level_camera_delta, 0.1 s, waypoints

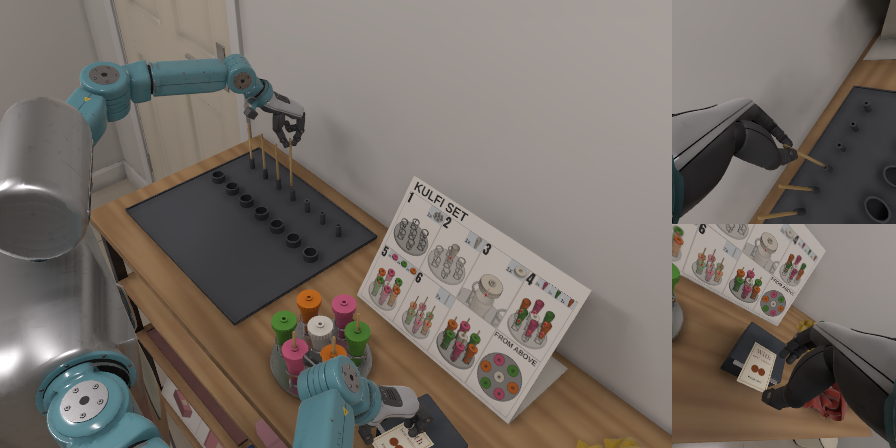R 91 932 545, 0 100 0, 95 0 32, 55, tips 15 12 124, 21 82 125, 4 82 126. L -105 892 1288, 0 100 0, -93 0 -37, 0, tips 15 -38 124, 16 -56 125, 7 -44 71. Base. Camera 1083, 0 67 74, 100 -1 0

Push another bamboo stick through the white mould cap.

R500500499500500500502t500500500i500500500m500500500 L507467459500500500500t500498499i500502499m500500500 B500500500
